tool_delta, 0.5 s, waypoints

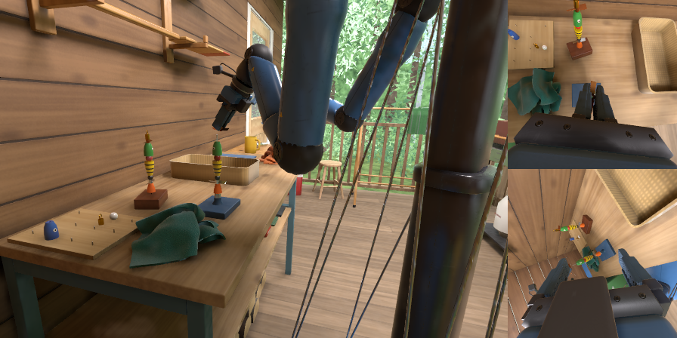R 25 41 1131, -69 62 -38, 47 78 42, 94. L -103 71 853, -51 81 28, 48 0 87, 11. Base. Camera 348, 0 24 97, 100 -2 0

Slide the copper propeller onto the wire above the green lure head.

R500500500 L503500518501501499495 B500500500
